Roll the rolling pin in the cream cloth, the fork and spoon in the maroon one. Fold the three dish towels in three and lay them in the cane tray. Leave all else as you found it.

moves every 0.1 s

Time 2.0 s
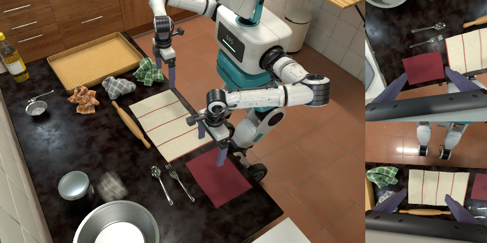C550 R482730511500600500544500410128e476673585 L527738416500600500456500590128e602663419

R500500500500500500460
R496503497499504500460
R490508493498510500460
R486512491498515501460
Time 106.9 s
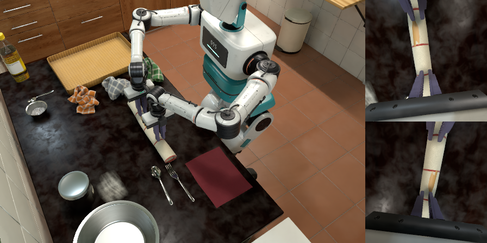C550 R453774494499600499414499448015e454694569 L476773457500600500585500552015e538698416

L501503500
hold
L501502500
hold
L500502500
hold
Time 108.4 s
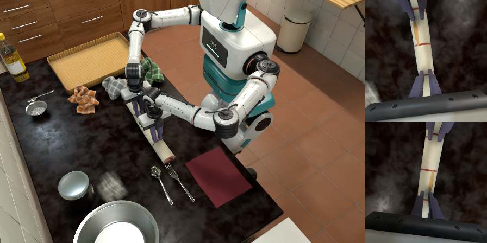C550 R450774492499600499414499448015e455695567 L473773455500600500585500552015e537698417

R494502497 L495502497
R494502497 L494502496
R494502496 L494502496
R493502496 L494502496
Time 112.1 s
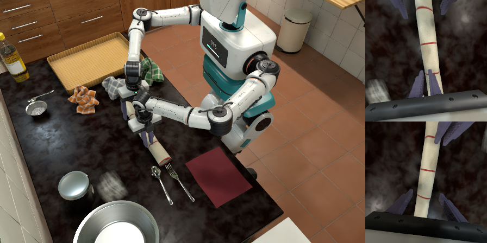C550 R445771489492600495415491448088e455693567 L464773449500600500585500552015e532699420

R499517500
R499516500499500500500
R499516499
R499514499500500501500
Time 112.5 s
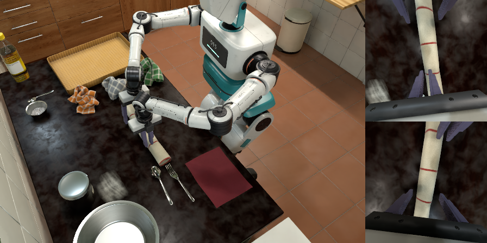C550 R445777489492600495415491449088e455697567 L463773449500600500585500552015e532699420

R500508499
R500503500
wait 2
R500500500500500500494
hold
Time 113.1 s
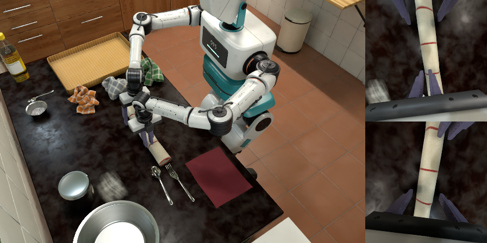C550 R445779489491599495415490448088e455697566 L463773449500600500585499552015e532699420

hold
hold
R500500500500500500494
hold
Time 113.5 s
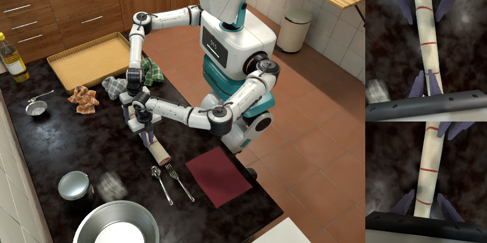C550 R445779489491599495415490449076e455697566 L463773449500600500585499552015e532699420

R500501500500500500494
hold
R500501500500500500494
hold
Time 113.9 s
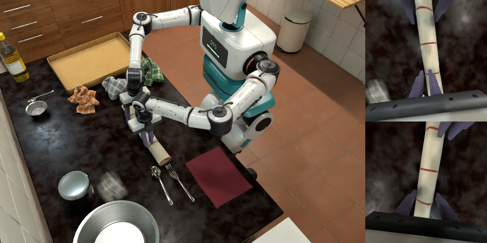C550 R445780489491599495415490449064e455697566 L463773449500600500585499552015e532699420

R499500499500500500494
hold
R500500500500500500494
hold
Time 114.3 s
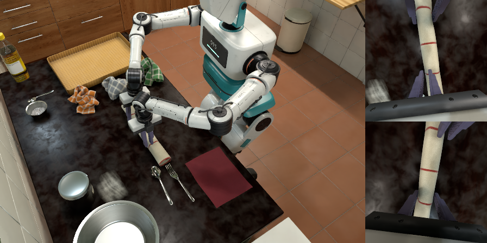C550 R445779489491599495415490449052e455697566 L463773449500600500585499552015e532699420

R500500500500500500494
hold
R500500500500500500494
hold
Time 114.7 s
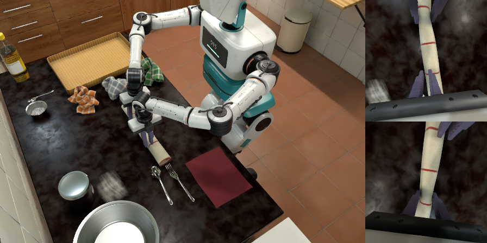C550 R445779489491599495415490449040e455697566 L463773449500600500585499552015e532699420

R500501500500500500494
hold
R499501500500500500494
hold
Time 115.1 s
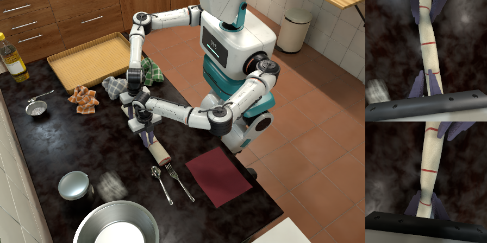C550 R445779489491599494415489448035e455697566 L463773450500600501585499552015e532699420

hold
hold
R499500501500500500494 L501493500499500500500
L501486500
L500489501
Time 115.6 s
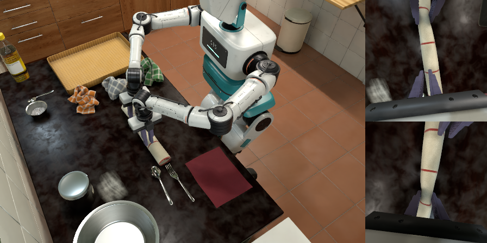C550 R445779489491599494415490448034e455697567 L464770450500600500585500552015e532698420

L500496500
hold
L500500500
hold
hold
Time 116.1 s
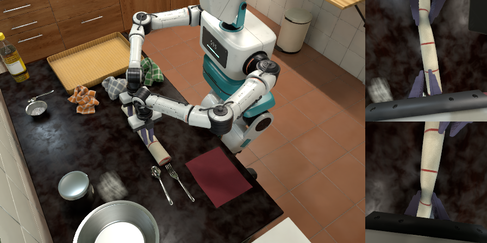C550 R445779489491599494415490448034e455697567 L464769450500600500585500552015e533698420

L504500502498500502540
L508500505497500504540
L509499506497500505540
L508500505498500505540
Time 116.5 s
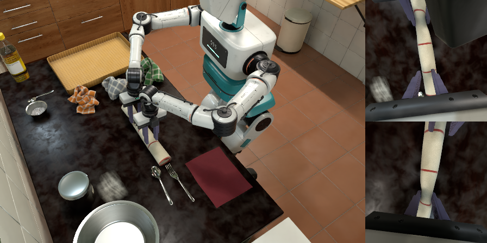C550 R445779489491599494415490448034e455697567 L467769452494600496585507552045e536697418

L505500503499500503540
L502500501500500501533
hold
hold
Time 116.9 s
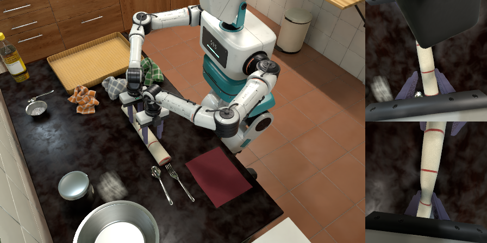C550 R445779489491599494415490448034e455697567 L468769452492600495585509552064e537697416

hold
hold
hold
L500507500
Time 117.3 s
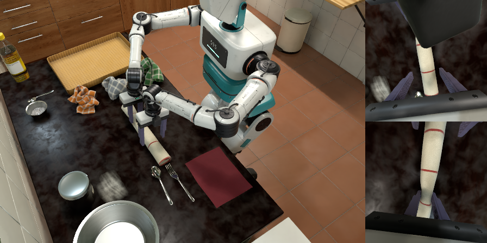C550 R445779489491599494415489448034e455697567 L468769452492600495585509552088e537697416

L499514500
L499516500499500500500
L499516500
L500516500
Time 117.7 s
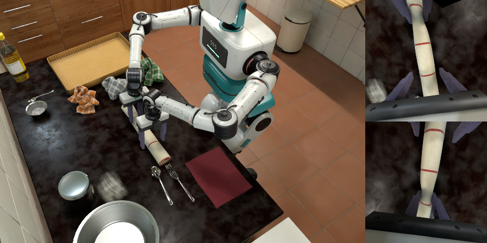C550 R445779489491599494415489448034e455697567 L468776452492600495585509552088e537700417

L500515499500500501500
L500509500
hold
hold
L500500500500500500494
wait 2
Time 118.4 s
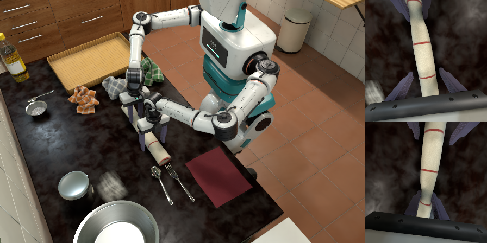C550 R445779489491599494415490448034e455697567 L468780452491599495585510552088e537702417

hold
hold
L500500500500500500494
hold
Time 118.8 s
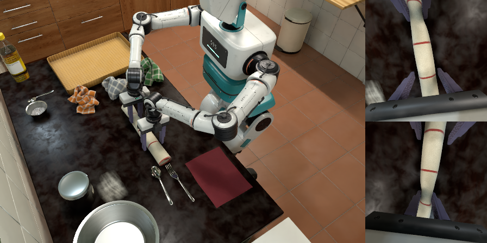C550 R445779489491599494415489448034e455697567 L468780452491599495585510552076e537702417

L500500500500500500494
hold
L500500500500500500494
hold
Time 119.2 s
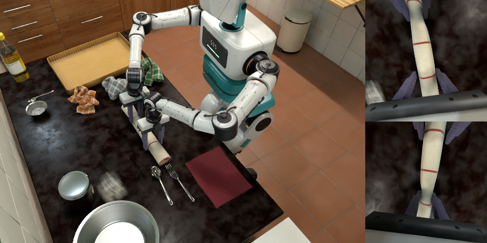C550 R445779489491599494415489448034e455697567 L468780452491599495585510552064e537702417

L500500500500500500494
hold
L500500500500500500494
hold
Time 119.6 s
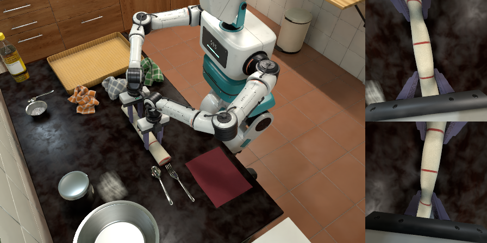C550 R445779489491599494415489448034e455697567 L468780452491599495585510552052e537702417

L500500500500500500494
hold
L500500500500500500494
hold
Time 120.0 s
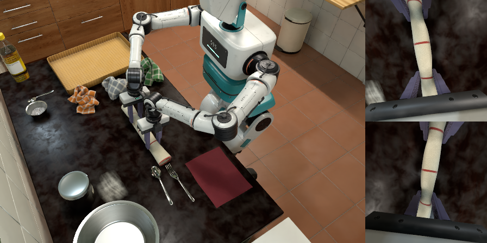C550 R445779489491599494415490448034e455697567 L468780452491599495585510552041e537702417

L500500500500500500494
hold
L500500500500500500494
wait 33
R499492499 L499491500499501501500e501492499
R498484499499501502500 L498482499499501502500e502488498
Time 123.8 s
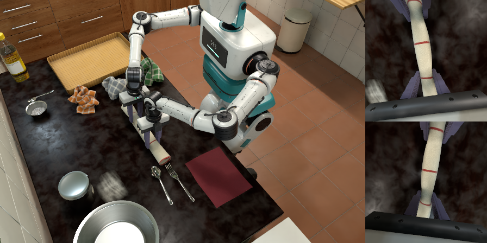C550 R445777489491599494415489448034e455697567 L467777452490599494585512551040e537701417

R497483498498501503500 L498482498499500502500e502490498
R496487497498501503500 L497488498498500502500
R492492495 L493493496498500503500
R489495493498500503500 L490495494498500503500
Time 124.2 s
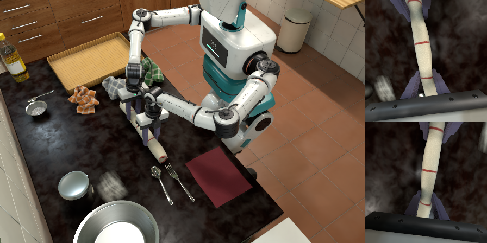C550 R442772488487599492416485448034e455694567 L465772450486599491584516551040e537698416

R486495490498500503500 L486496491498500503500
R483496490498501503500 L483496490498501503500
R481497489498501503500 L482497489498501503500
R481498488498501503500 L481498488498500503500
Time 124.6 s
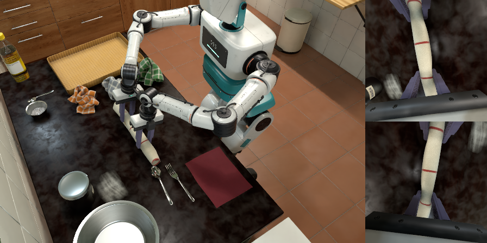C550 R435771483483598489416480449034e456694564 L457771446482598489584521551040e536698418

R481498488498501503500 L482499488498500503500
R482499489498501503500 L483500489499501503500
R482500489498500503500 L482501489499501503500
R482501488498501503500 L482501488498500502500
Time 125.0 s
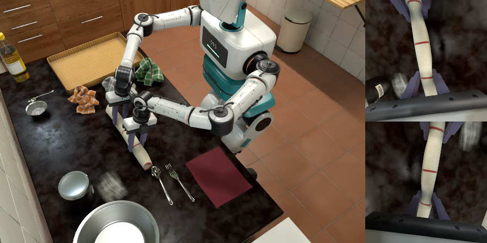C550 R427771478479597487417475450034e457695560 L449771441478597487583526550040e533699420

R481502488498501503500 L481502488498500502500e491500507
R480502488498500503500 L481503488498500502500e491499508
R481503488498500502500 L482504489499500502500
R483504489498501502500 L484505490499500502500
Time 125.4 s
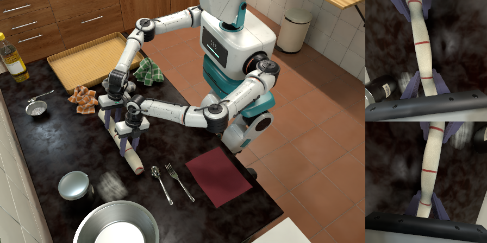C550 R418773473476596485418472450034e459698554 L441772436476596485582529550040e529699423

R487504492498501503500 L487506492498501503500
R490505494 L490506494
R495509497 L496510497
R501512500501501498500 L501514500501500498500
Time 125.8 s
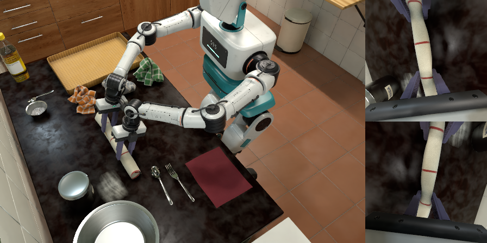C550 R415776471474595484419469451034e461700551 L438776434474595484582531549040e527701425

R507512504503500495500 L507514505503500495500
R511510506504500493500 L511510507504500493500
R508506505502501495500 L508506505503500495500
R503501502501501498500 L503502502
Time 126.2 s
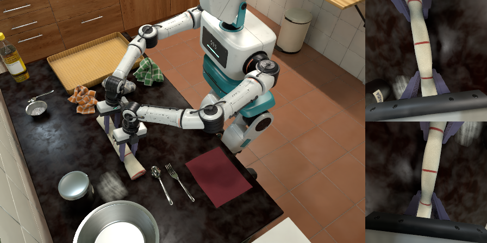C550 R418779473481597488417477449034e462703548 L441779436481597488583522551040e526703427

hold
hold
R500501500
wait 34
R500501500500501500540 L500500500500501500540
R500500500500501499540 L500500500500501500540
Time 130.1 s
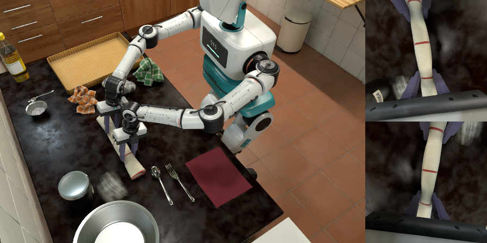C550 R418779473481597489417478449034e463703548 L441779436481597488584523550040e526704427

R500500500500501499540 L501499501500500500540
R500500499500501500540 L501499501500500499540
R500499499500500500529 L500498499500500499540
L500499499501500500523
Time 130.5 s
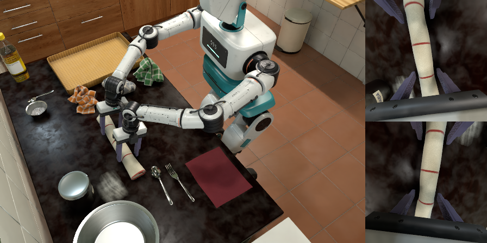C550 R418779473481598489416478450074e463703547 L441779436482598488584522550079e526703427

R500499500500500499500
L500500500
L500499501500500499500
hold
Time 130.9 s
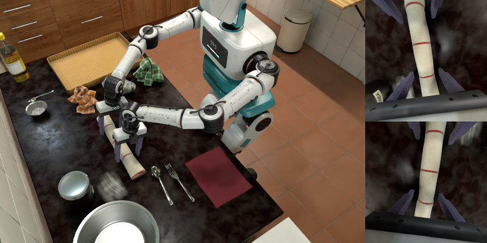C550 R418779473482598489416479450082e463703547 L441779436482598489584521550082e526703427

hold
hold
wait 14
R500499500
hold
